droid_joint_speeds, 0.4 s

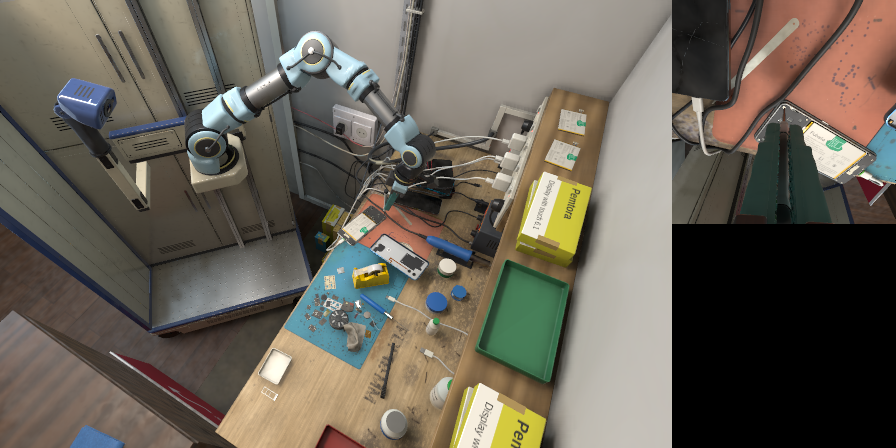R joints 1 57 -51 83 -139 -74 -25, 646 -417 73, -19 12 -97, -56 -83 1, 7. Torso joints 589. Camera 317 -1052 970, 14 56 -82, 96 -28 -3

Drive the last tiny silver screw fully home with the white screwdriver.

[0.03, 0.03, -0.11, 0.07, 0.28, -0.08, 0.74, 1.00, 0.000]
